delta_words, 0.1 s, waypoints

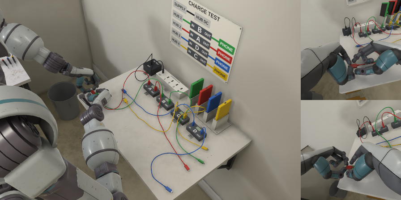R -300 1036 1025, -55 45 70, 80 4 60, 14, tips 22 34 153, 23 83 155, 9 54 93. L -316 1041 1050, 23 94 -24, -73 0 -68, 2, tips 24 -42 133, 27 -72 136, 9 -56 79. Base. Camera 1882, 0 73 69, 100 0 0

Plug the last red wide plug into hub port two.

R right 0 tipaway 0 close 1t500501501i500497500m500500501 L left 1 down 1 close 2t501492497i501507496m500500500 B500500500
